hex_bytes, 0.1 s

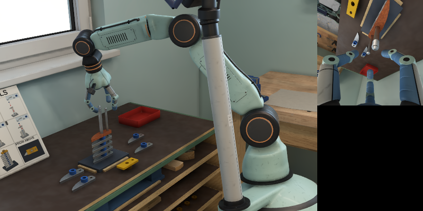R -211 492 1474, 17 96 23, -79 0 61, 62, tips 0 -39 146, 34 20 147, -34 20 147. Base. Camera 707, -1 32 95, 100 4 0

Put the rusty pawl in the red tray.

8857EF71E8027A77FF8F5800800800800800800800800800800800800
